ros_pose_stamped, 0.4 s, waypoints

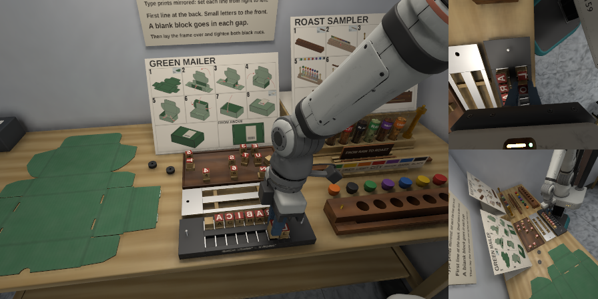R 393 -14 57, -5 13 -99, -83 55 11, 18. Base. Camera 226 261 521, 60 -49 -63, -64 -77 -1
pose: {position: {x: 0.3934, y: -0.0144, z: 0.0566}, orientation: {x: -0.471, y: 0.879, z: 0.069, w: 0.010}}
gripper: {position: 0.0178}
base: {forward: 0.0000, left: 0.0000, turn_left: 0.000}

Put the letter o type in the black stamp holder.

pose: {position: {x: 0.3938, y: -0.0170, z: 0.0507}, orientation: {x: -0.475, y: 0.878, z: 0.066, w: 0.010}}
gripper: {position: 0.0000}
base: {forward: -0.0002, left: 0.0000, turn_left: 0.000}
